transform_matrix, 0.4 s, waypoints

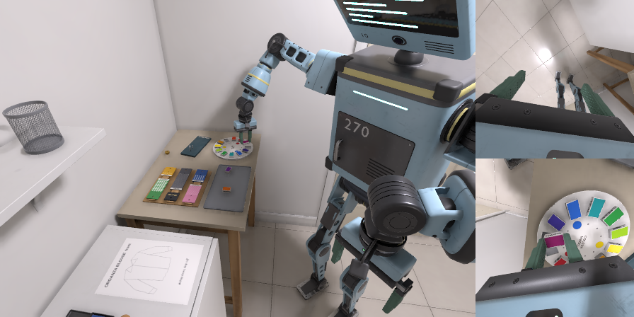R 162 -614 66, -1 0 -100, 97 -23 -1, 35. L 471 274 288, 0 0 -100, 0 -100 0, 110. Base. Camera 819 390 786, -42 -70 -57, -85 53 -3
right matrix: 0.229 0.973 -0.009 0.162 0.973 -0.229 0.004 -0.614 0.002 -0.009 -1.000 0.066; gripper: 0.035
left matrix: 1.000 0.001 0.000 0.471 0.001 -1.000 0.000 0.274 0.000 0.000 -1.000 0.288; gripper: 0.110
base: 0.000 0.000 0.000

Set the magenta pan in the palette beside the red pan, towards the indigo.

right matrix: 0.100 0.995 -0.006 0.128 0.995 -0.100 0.005 -0.662 0.004 -0.007 -1.000 0.052; gripper: 0.033
left matrix: 1.000 0.001 0.000 0.471 0.001 -1.000 0.000 0.274 0.000 0.000 -1.000 0.287
